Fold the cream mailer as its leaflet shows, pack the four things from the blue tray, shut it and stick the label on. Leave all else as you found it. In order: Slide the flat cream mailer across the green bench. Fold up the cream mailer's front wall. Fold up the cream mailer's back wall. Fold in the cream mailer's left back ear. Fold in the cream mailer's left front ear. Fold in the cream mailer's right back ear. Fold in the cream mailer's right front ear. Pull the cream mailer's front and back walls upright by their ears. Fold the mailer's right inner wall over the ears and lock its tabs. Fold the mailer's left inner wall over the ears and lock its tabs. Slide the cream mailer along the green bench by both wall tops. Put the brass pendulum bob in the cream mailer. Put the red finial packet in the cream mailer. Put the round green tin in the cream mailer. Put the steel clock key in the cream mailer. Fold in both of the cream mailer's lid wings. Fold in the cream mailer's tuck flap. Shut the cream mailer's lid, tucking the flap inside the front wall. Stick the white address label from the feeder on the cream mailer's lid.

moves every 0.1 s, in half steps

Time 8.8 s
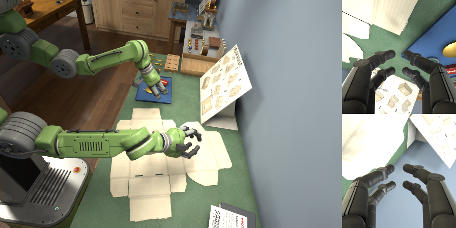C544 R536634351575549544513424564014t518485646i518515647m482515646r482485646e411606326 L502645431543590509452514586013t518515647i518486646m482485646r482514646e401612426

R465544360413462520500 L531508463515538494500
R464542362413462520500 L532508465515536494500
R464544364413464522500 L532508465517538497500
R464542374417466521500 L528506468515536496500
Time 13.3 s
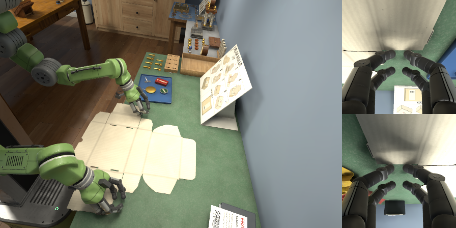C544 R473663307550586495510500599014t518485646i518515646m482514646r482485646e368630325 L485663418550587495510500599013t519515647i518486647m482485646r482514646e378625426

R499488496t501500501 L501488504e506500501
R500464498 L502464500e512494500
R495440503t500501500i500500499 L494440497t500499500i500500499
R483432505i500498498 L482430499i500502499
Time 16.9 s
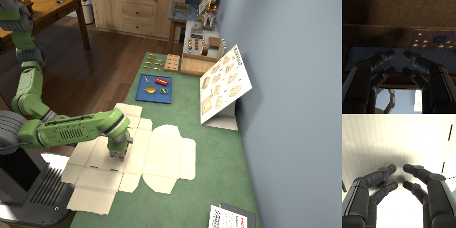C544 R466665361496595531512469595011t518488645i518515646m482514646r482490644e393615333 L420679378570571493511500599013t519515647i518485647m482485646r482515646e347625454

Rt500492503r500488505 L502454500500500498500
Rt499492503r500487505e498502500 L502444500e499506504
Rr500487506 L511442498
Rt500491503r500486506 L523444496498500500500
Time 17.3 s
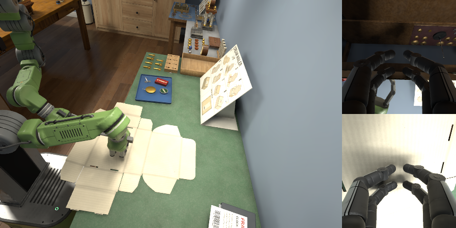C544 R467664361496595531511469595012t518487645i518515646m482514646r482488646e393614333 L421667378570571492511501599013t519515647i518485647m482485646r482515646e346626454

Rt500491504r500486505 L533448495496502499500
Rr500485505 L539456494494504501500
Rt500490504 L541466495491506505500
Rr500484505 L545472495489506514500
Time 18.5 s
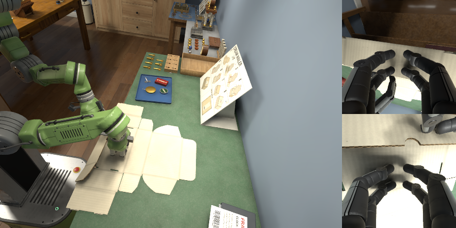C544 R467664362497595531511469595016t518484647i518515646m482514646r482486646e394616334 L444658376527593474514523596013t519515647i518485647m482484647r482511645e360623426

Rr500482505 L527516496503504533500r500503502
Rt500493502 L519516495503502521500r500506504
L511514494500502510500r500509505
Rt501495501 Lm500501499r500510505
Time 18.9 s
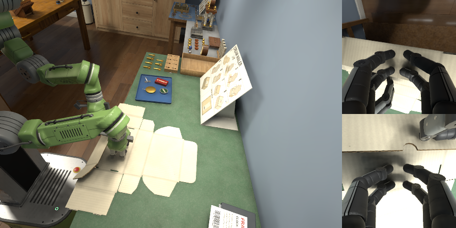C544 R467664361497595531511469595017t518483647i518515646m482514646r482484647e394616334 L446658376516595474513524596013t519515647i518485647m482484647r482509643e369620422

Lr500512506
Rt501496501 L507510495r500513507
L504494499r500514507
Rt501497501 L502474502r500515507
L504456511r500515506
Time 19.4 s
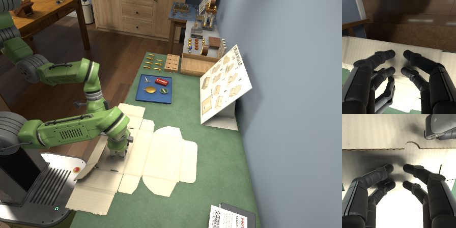C544 R467664361497595531511469595016t518483647i518515646m482514646r482485646e393616334 L446656376515595474513524596013t519515647i518485647m482485646r482514647e370619422

Rt501497502 L512444522496500501500r500512503
L535444544483504503500
R492520499 L556450564466508507500r500502500
R492510499t500497501 L574454577454508508500r500494498
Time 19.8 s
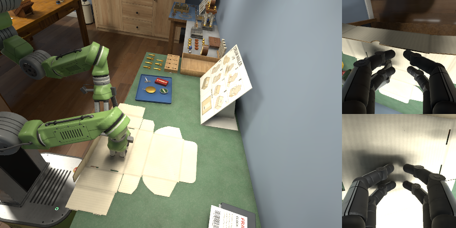C544 R467664361497595531511469595015t519484647i518515646m482514646r482486646e394616334 L453644385512592462515537592013t519515647i518485647m482485646r482525650e375614423

R489498502497500504500t500495501i500502500m500503500r500480504 L583462583448506509500r500491497
R477482516489502502500r500480504 L588476580446494521500r500492497
R461470536480504499500t500499499r500482503 L587488573447484538500
R448478554470504497500t500499498i500505500m500505500r500489500 L582498569449478548500r500498499
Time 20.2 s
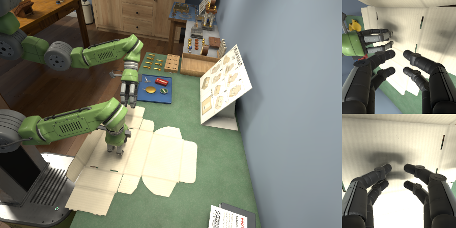C544 R463660365497597524512477596022t519480648i518517646m482517646r482468650e390615337 L472638401499570429502571570013t519515647i518485647m482485646r482516647e396606433

R441494563464504496500t500500499i500503500m500503500r500508497 L575504561453474551500
R453508549470504495500t500497499i500505500m500505500 L561506547460476544500
R473514528482504497500t500498500r500510497 L549506533470480535500
R481518515490502500500 L542508525476484533500
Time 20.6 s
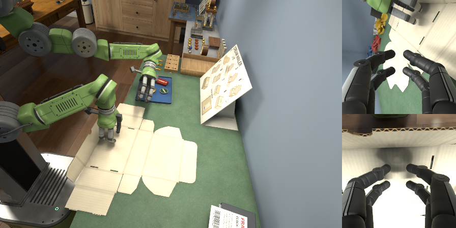C544 R454661375500600503515497599028t519478646i518522646m482522646r482475647e384616344 L486638412493543410466584543013t519515647i518485647m482485646r482515647e418595446

R486522510494500501500 L533506520482486525500
R491530505496500499500 L515502507491492515500
R494530501e498506502 L500502498499496504500e504510501
R494522497 Le494516497
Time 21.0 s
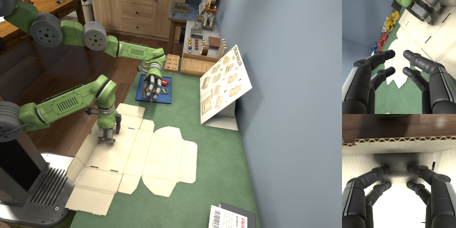C544 R453665376501600499515501599030t519477646i518522646m482522646r482476646e383617345 L490638415493533406454583533013t519515647i518485647m482485646r482515647e426590450

R494522497t500500501i500501501
Rt500503499i500496499m500495499r500505499
Rt500507498i500490498m500490497r500510497
Rt500510497i500486496m500486496r500515496
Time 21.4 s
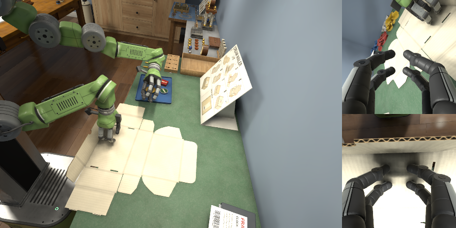C544 R453665376501600499515501599027t519477645i518520645m482519645r482480645e384617345 L490639414494534406454583533013t519515647i518485647m482485646r482515647e425591450

Rt500512497i500486496m500487496r500513496
Rt500509498i500494498m500494498r500506498 L501500496
Rt500496503i500513504m500513504r500487504 L502500498
Rt500492505i500515505
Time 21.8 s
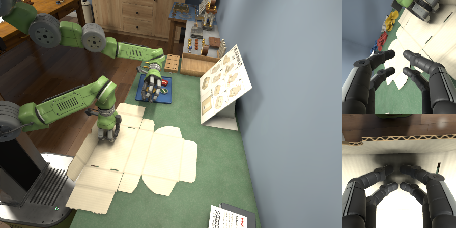C544 R453666376500600498515502599012t519483643i518511643m482511643r482489643e384617345 L491639414494534406454582533013t519515647i518485647m482485646r482515647e426591450

Rt499491505
Rt499492504i500509503m500509503r500491503
Ri500508502m500508502r500493502
R494522497t499493503i500508503 L500500498500502502500
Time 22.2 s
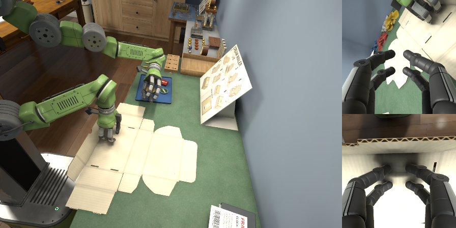C544 R453665377500600499515501599025t518479646i518520646m482521646r482479646e384616346 L491639415494534406454583533013t519515647i518485647m482485646r482515647e426591450

R494522499i500508502m500507502r500494501e492508497 L500500500e508498503
R492522499500500488500t500492502i500508502m500506502e492506497 L500498502502500502500e502502500
R490522498496500473500i500508502m500506502r500495501e449548487 Le502502502
R486524498497500459500r500497501
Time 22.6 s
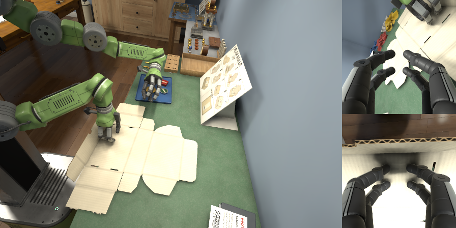C544 R453665377509600497515501599028t519477646i518521645m482523646r482474647e380619345 L491639415493534406453582533013t519515647i518485647m482485646r482515647e427591450

R486524498494500452500i500509503r500499501
R487526496493498448500t499494503m500505502r500500501
R488528496492498442500r500501501
R491530494492500442500i500510503
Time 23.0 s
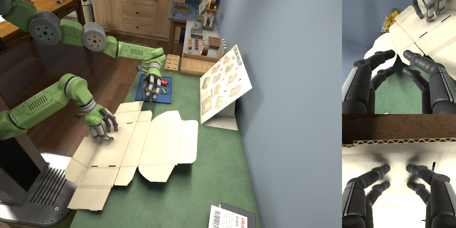C544 R451664378541591493516500599028t519477647i518521645m482524647r482474647e362629339 L490638415493534406453582533013t519515647i518485647m482485646r482515647e427591450

R495530495491498444500i500511504r500502500
R499530494490498450500t499494502r500502499
R503530494491498456500i500512504r500503499 L507504497
R507528493493498468500
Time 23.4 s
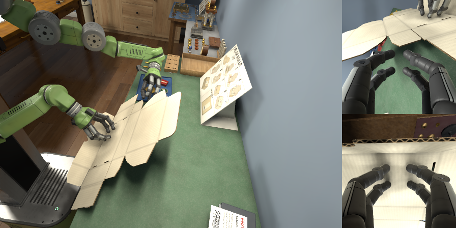C544 R449664378576564488516499599028t519477647i518521646m482523647r482476647e349633330 L490638415493534406453582533013t519515647i518485647m482485646r482515647e427591450

R510526491495498481500t499494501 L507504495
R513524492495500491500i500513504 L503506470501504506500e502506486
R515524492496500497500e504502503 L499506435502510514500e508512467
Rt499495501i500514504m500505502 L495506412502508512500e492530452
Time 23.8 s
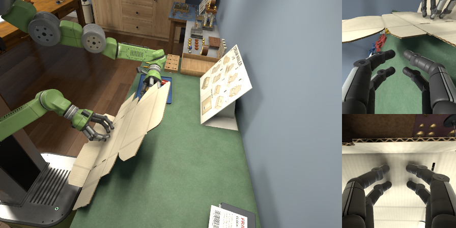C544 R448664378582556488515499599029t518476647i518520646m482523646r482477647e346634328 L489639408488534407450579535013t519515647i518485647m482485646r482515647e427592447

Rt499496501e504500503 L492502405
Ri500516505 L487502411
L487500421
Rt500496501i500516505 L489498445
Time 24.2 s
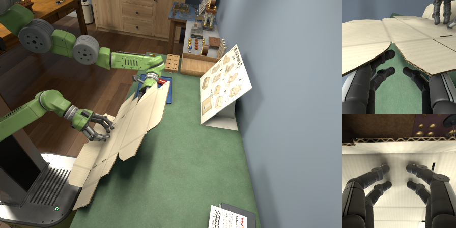C544 R448664378582556489514499599029t518476647i518521646m482523646r482477647e346634328 L485638390486535407449578537013t519515647i518485647m482485646r482515647e420601436

Rt500497501i500517505 L491498470
R518522491498502512500 L500500488499502496500
R520520491500502526500i500518504 L511506496499504492500
R522520491500502535500t500499500 L520512499500506488500
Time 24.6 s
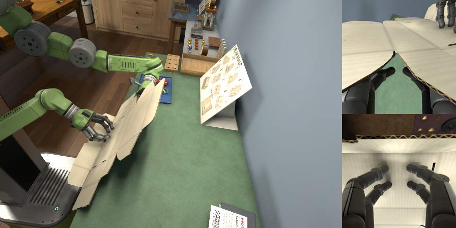C544 R448664378578562490514499599032t518474648i518522647m482524646r482477647e347634329 L484638386486535407453580537013t519515647i518485647m482485646r482515647e419603434

R521520493502504537500 L525516496505508485500
R521522493501504541500t501501500i500517504 L525522494509510485500t499500500
R521522493503502543500t501502500r500499500 L523524494508512489500
R521524493503502545500t500503499i500517503m500503503 L519526493510512489500t499501500
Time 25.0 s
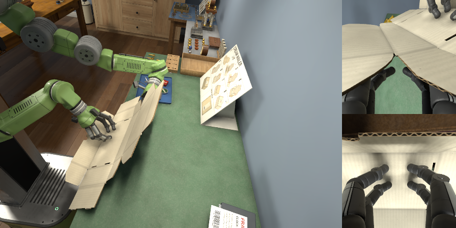C544 R449664378558581493514499599032t519475647i518523647m482524646r482477646e355631335 L488641385482539410464583543013t518515647i518485647m482485646r482515647e426598434

R519524493502502547500t500502499 L517530493511510486500
R517526493502502547500 L513532494509508481500i500499500
R515526492503502545500 L509532495510506479500t501500500
R513526494503502543500 L505532495509506481500
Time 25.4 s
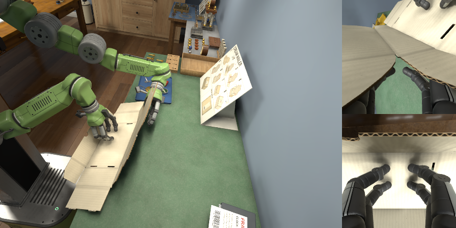C544 R451664378530595497514499599032t518477647i518524647m482523646r482477646e369626342 L490648384481546413477584550014t518516647i518485647m482485646r482515647e429596433

R511528494501502543500 L503532496509506483500
R509528493502502539500i500514503r500500501 L503528496508504487500t500499500i500499500
R507526495501502533500 L500526498508504489500i500499500
R511526494498504522500 L494516499504508487500i500499499
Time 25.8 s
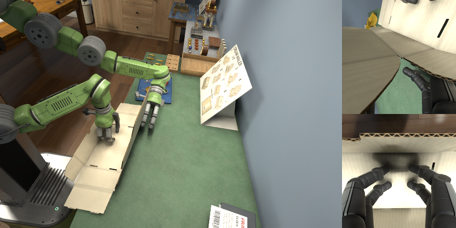C544 R452665377505600501514499599032t518477647i518525647m482523647r482477646e382619345 L490654384482552416488583554015t518516647i518485647m482485646r482515647e428598431

R519524493i500512502 L488504500500514486500
R524524490 L484496501497520483500t501498499
R524524490i500509502r500499501 L481492503493526479500
R513524492494502497500i500507502r500498501 L479494505493524481500
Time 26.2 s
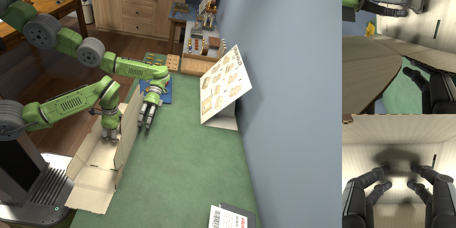C544 R457665377501600501514499599036t519477646i518529647m482523647r482478646e387616346 L487653384477552418507585552015t519516647i518485646m482485646r482515647e428599431

R501522494494502489500i500505502 L475496506495518483500i500500501
R495522495493502483500i500503502r500498501 L472502509498508486500
R493520495493502481500i500502503 L470504511498498488500
R493522495493502481500i500500503m500499499r500500499 L470506511498494488500i500501500
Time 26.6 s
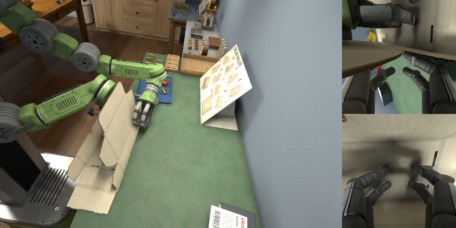C544 R458664377511599500514499599037t519477646i518530647m482526649r482476647e383619345 L482653385479553418521585549014t518515646i518484647m482485646r482515647e420607431

R495522495493502481500i500499503m500497498r500501499 L470508511498492488500
R495522493493502483500t500500501i500498502 L472512508498494489500
R495522493494502487500i500497502 L473516506499496496500
R497524491493502491500i500496502 L477518504
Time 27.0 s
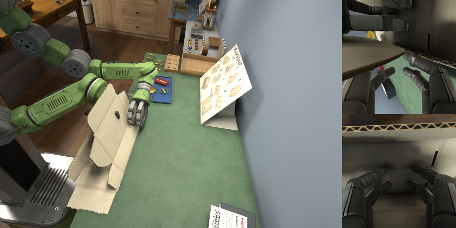C544 R457664377522597499514498599036t519477646i518529647m482523647r482477647e377622344 L478653387488553416526583549012t517514646i518485647m482485646r482515647e409615432

Rt499500501i500494502 L481518503
Ri500493502 L486516502
Ri500492502 L488512500t503503502
R499526492i500492501
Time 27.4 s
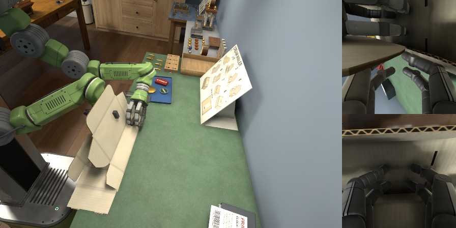C544 R457663377524597498514498599036t518476647i518528648m482523647r482477647e377622344 L477654387488553416526583549010t517512645i518485647m482485646r482515647e408616432

Rt500501500i500491500 Lt504505502
Ri500491500
R500526490t500502500i500490500 L498506500t504505502
Ri500490500 L508498501501498504500t504506502
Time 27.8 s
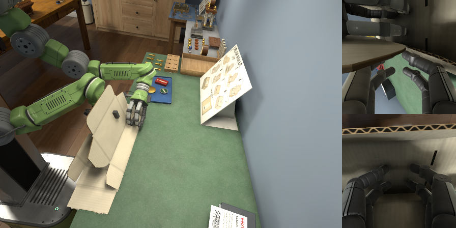C544 R457663377524597498515498599034t518476647i518527648m482523647r482477647e377622344 L477654387488553416526583549011t518512646i518485647m482485646r482515647e408616432

Ri500490500 L523494498502504514500
Ri500489499 L536496492504510525500t503506501
L542498489507502530500t502507501
Rt501502500i500488499 L542502491508488528500t500505501
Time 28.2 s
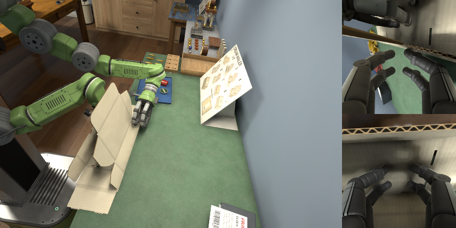C544 R458663377524597498515498599033t518476647i518526648m482523647r482477647e377622344 L483653386478552417515586550015t522516647i518485647m482485646r482515647e423604432

Ri500488498 L539514523508474512500
Ri500488498 L537526567510466491500
Rt500501500 L535530593508472475500t498499500
L537524595506484463500t498497499
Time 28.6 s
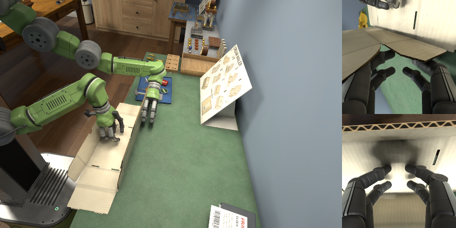C544 R458664377524597496515500599022t519479646i518518646m482523647r482477647e377622344 L492657397495556417507583556018t521519648i518485647m482485646r482515647e421605437

R497514495i500496500 L543516556503492468500t498496499
R495502493500500500500t500500501i500498500m500498500r500502500 L549506508501494480500
R498484477509498506500t500502500m500494499r500505499e498504488 L537500488
R499466455521496510500t500507497i500490496m500486495r500513496e506498475
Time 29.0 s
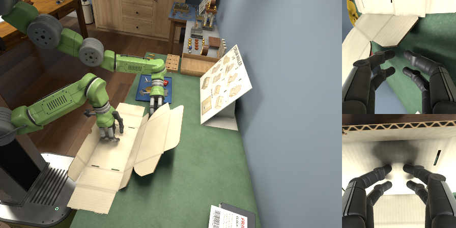C544 R458663375522598498515499599019t519480646i518515646m482521647r482479646e377623343 L502660403507557418518580557014t519515647i518485647m482485646r482515647e424603440

R499466433534496516500t500518492i500475488m500472488r500527488e513492460 L498496498500498498500
R500482417541494523500t500498501i500503501m500502501r500498501e521490449
R502506425537494520500t500495504i500509505m500509505r500492505
R503524448526496515500t500501501i500500501m500498501r500502501
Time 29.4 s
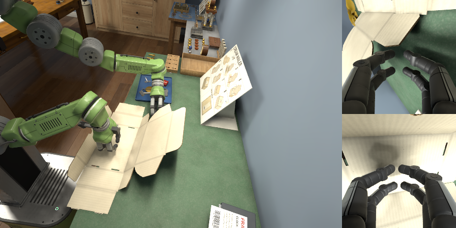C544 R458659361508597525513475596010t519484645i518510644m482513645r482486645e380621334 L502659403508557418518580557014t519515647i518485647m482485646r482515647e424603440

R500534474513498508500t500498501i500505502m500503502r500497502 L498500498
R500536490t500501500i500500501m500498500r500502500
R498524498t500499502i500506503m500504502r500496502
Rt500497502i500504501
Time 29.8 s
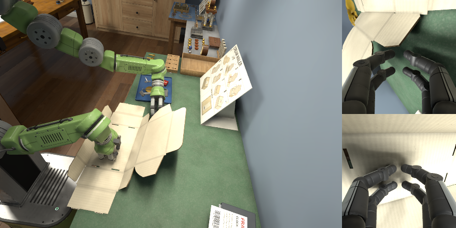C544 R458665357504595530513470594007t519489644i518512646m482513646r482489645e380622332 L502659403508557418518580557014t519515647i518485647m482485646r482515647e424603440

R496514501t500495503r500495502 L498500500
Rt500494503r500495502
Rt500493504m500501500r500494502
Rt500491504r500493503
Rt500490505r500492503
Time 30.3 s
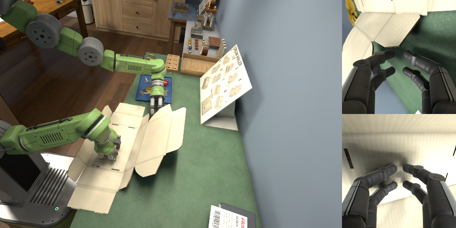C544 R458665357504595530513470594010t519490644i518515647m482515647r482489645e381622332 L502659403508557418518580557014t519515647i518485647m482485646r482515647e424603440

Rr500491503
Rt500489505r500491503 L500500500
Rt499488505r500491503
Rr500491503
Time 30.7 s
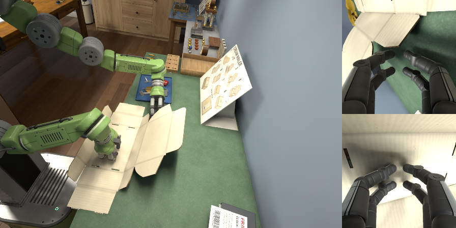C544 R458664358504595530513470594011t519488646i518515647m482515647r482487646e381622332 L502659403508557418518580557014t519515647i518485647m482485646r482515647e424602440

Rt499487505r500491503
Rr500491503 L495500503502500502500
Rt499487504r500491503 L483502515503504509500
Rt499486504r500491503 L468502521506506513500
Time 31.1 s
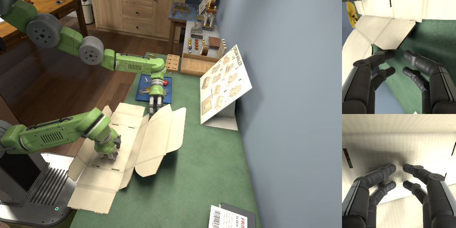C544 R458664358504595530513470594012t519488646i518515647m482515647r482486646e381622332 L499660406505558419516580558014t519515647i518485647m482485646r482515647e424602441

Rr500490503 L452502518511508516500
Rt499485504 L439506510515510519500
L436506495515510519500
Rt499485504 L436506481516508513500
